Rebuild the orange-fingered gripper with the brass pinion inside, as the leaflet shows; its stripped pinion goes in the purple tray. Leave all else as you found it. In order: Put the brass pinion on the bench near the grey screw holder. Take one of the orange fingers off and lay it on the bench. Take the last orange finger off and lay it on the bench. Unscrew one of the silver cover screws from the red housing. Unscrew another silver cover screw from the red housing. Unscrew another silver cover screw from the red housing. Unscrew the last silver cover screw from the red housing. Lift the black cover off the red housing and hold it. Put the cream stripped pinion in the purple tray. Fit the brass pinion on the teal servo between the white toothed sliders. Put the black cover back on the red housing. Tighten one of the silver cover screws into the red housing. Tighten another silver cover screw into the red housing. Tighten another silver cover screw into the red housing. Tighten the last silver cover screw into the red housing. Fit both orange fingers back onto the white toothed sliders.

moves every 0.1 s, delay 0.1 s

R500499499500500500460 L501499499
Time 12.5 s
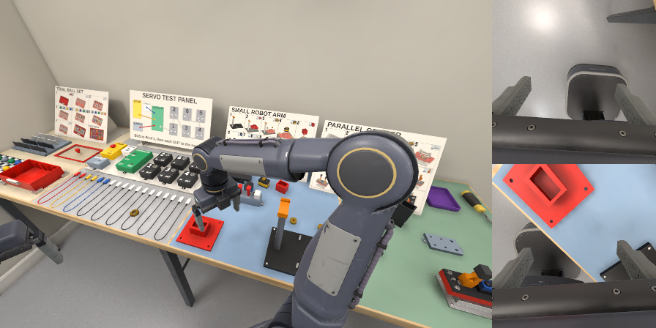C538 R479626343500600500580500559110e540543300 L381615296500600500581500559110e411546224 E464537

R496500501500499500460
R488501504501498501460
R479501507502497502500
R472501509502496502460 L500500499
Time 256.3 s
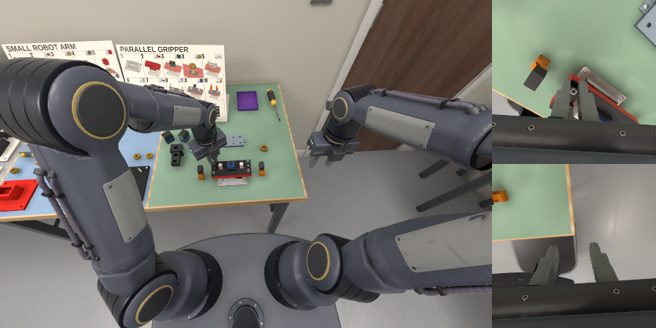C559 R557631330500600500600500507040e579536264 L472654348500600500574500567009e454541294 E496558

L499499498500477500500
L500498499500494500500
hold
hold
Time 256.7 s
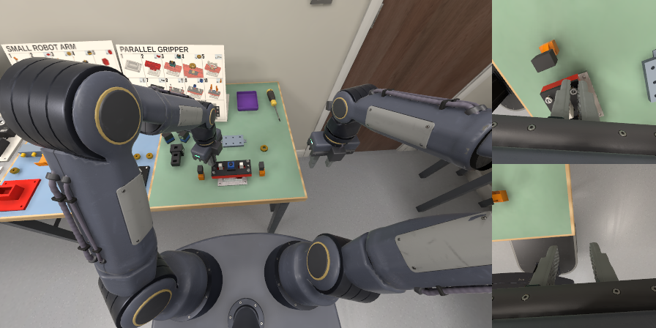C559 R557631330500600500600500507040e579536264 L471653347500600500540500592009e458540292 E496558

hold
L499500499
L499501499
hold
L500501499
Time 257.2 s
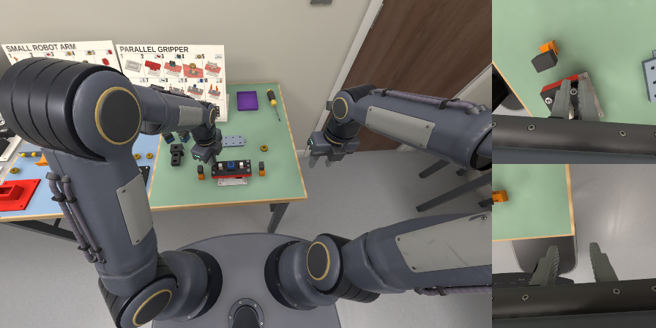C559 R557631331500600500600500507040e579536264 L471654347500600500540500592009e458540292 E496558

hold
hold
L499499499
hold
hold
L500500499
L500500499500500500531
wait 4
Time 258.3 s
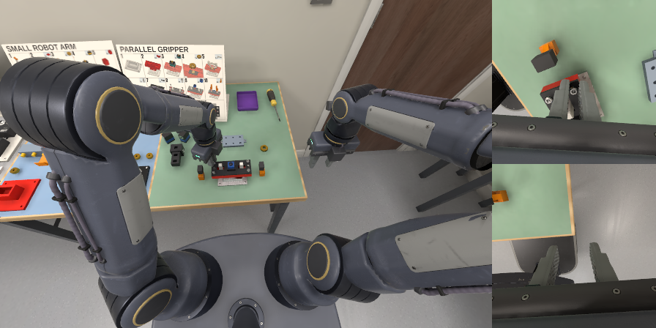C559 R557631331500600500600500507040e579536264 L471654347500600500540500592019e458540292 E496558

hold
hold
hold
L500495500500508500500
L501486500500529500500
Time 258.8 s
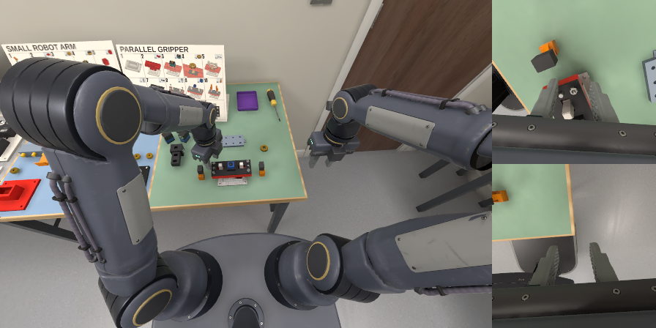C559 R557631331500600500600500507040e579536264 L471654347500600500540500592040e458540292 E496558

L503480500500547500500
L507482498500557500500
L512488496500559500500
L515494495500559500500
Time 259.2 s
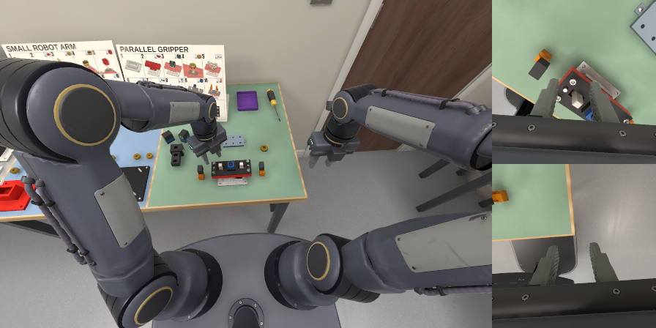C559 R557631330500600500600500507040e579536264 L473647347500600500584500554040e451539291 E496558

L517498495500559500500
L518499494500559500500
L518499494500559500500
L518500493500558500500
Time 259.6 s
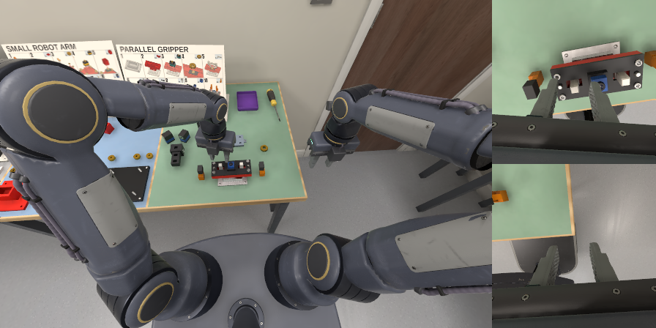C559 R557631331500600500600500507040e579536264 L480646345500600500595500469040e447540292 E496558

L517502494500559500500
L513507495500554500500
L509512496500547500500
L504518497500533499500
